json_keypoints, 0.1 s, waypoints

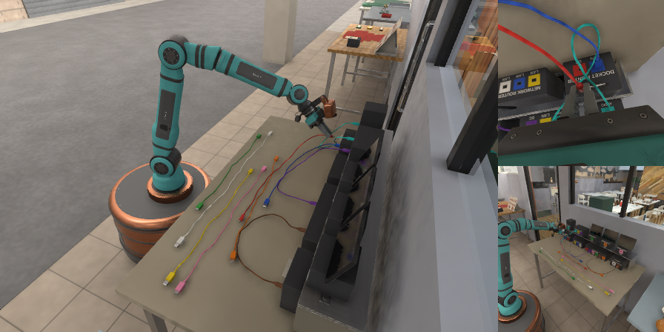R 881 24 111, 71 -16 -68, 21 98 0, 11. Camera 773 -1183 783, -17 79 -60, 98 22 1
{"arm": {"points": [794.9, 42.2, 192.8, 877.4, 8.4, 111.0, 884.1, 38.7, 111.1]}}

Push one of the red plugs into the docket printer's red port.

{"arm": {"points": [793.5, 41.4, 161.1, 877.5, 13.1, 79.6, 881.8, 32.7, 79.6]}}
